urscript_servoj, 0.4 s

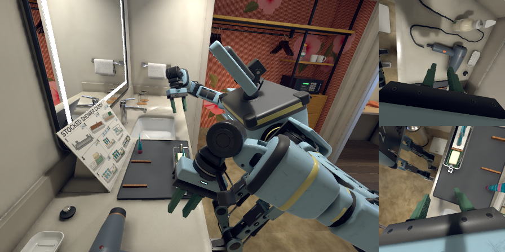R joints 117 59 -63 113 -57 101 -53, 394 -229 236, -19 37 -91, 89 46 0, 60. L joints 150 82 -100 119 -90 88 -55, 460 414 219, 41 1 -91, 91 -5 41, 28. Torso joints 405. Base. Camera 509 704 567, -17 -90 -41, -99 15 8
servoj([2.0486, 1.0220, -1.1023, 1.9751, -0.9914, 1.7689, -0.9253]) # right
rq_move(116) # right
servoj([2.6130, 1.4238, -1.7530, 2.0826, -1.5691, 1.5385, -0.9612]) # left
rq_move(190) # left
set_torso([0.405])
set_base([0.000, 0.000, 0.0000])

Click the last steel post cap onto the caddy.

halt
